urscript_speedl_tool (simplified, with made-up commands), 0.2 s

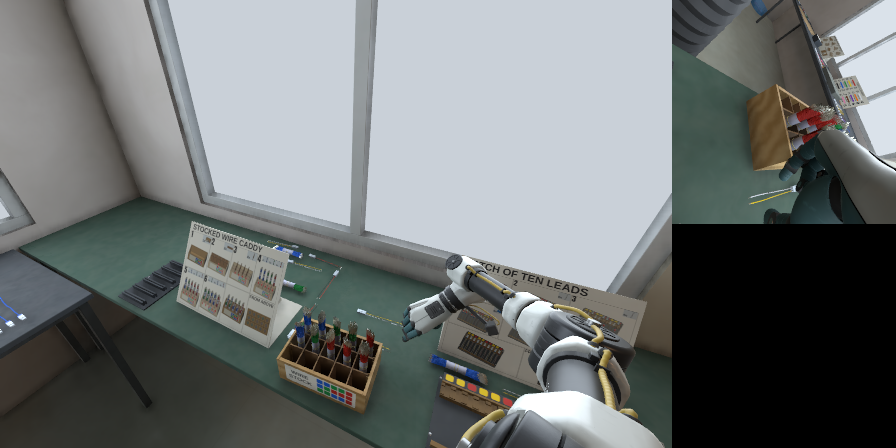R 210 686 518, -26 94 23, -87 -13 -47, 19, tips 15 23 124, 15 71 126, 6 43 74, -10 40 66, -21 39 60. Base. Head -40 32. Camera 1574, 0 53 85, 100 0 0

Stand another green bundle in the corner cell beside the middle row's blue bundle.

speedl(in_tool([-0.002, 0.001, 0.002, 0.00, 0.00, 0.00]), a=5)
rq_move(205)
set_thumb([0.000, 0.000, 0.000])
set_index([0.000, 0.000, 0.000])
set_middle([0.000, 0.000, 0.000])
set_ring([0.000, 0.000, 0.000])
set_little([0.000, 0.000, 0.000])
set_base([0.204, -0.050, 0.24])
set_head([0.00, 0.00])
